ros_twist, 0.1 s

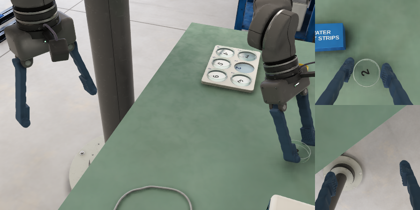R 522 -320 143, 0 0 -100, 20 -98 0, 124. L 769 94 28, 48 9 -87, 19 -98 0, 54. Camera 1035 -404 535, -67 39 -64, 50 86 0

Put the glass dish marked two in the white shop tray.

right_twist: {linear: {x: 0.000, y: 0.000, z: 0.000}, angular: {x: 0.00, y: 0.00, z: 0.00}}
right_gripper: {position: 0.124}
left_twist: {linear: {x: -0.128, y: 0.054, z: 0.063}, angular: {x: 0.01, y: -0.01, z: -0.13}}
left_gripper: {position: 0.050}
